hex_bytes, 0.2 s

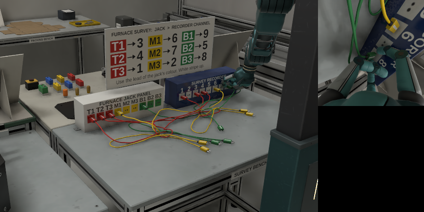R 360 674 1872, -42 69 58, -40 -72 57, 36, tips 0 29 107, 22 12 151, -22 13 151. Base. Camera 730, 1 39 92, 100 -3 0

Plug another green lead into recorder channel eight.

7FE7CC7C980E8017FFAEA8008008008248167DF7D38187EC800800800
